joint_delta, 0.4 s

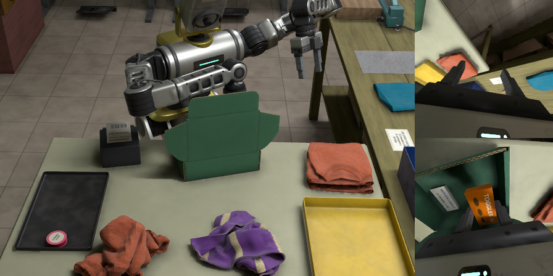R joints 103 27 -85 113 -86 98 -77, 392 -69 897, 20 -6 -98, 30 95 0, 47. L joints 150 69 -110 129 -68 95 -106, 332 255 1002, 34 -1 -94, -24 97 -9, 80. Torso joints 251. Base. Camera 1613 -892 1916, -71 42 -57, 51 86 0

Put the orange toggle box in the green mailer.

R441506452527423453519497 B500500500
